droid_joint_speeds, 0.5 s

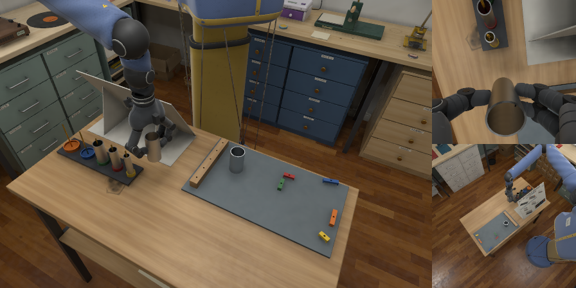R joints 93 67 -110 114 -73 -6 12, 624 -460 185, 1 1 -100, -56 83 0, 34, tips 0 -30 158, 15 25 160, -15 28 160. Torso joints 924. Base. Camera 1317 -474 853, -68 22 -70, 28 96 3

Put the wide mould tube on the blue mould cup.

[0.15, 0.42, -0.10, 0.11, -0.05, 0.01, -0.50, 0.87, 0.000, 0.000, 0.000, 0.000, 0.000, 0.000, 0.000, 0.000, 0.000, -0.001, 0.000, 0.000, 0.000]
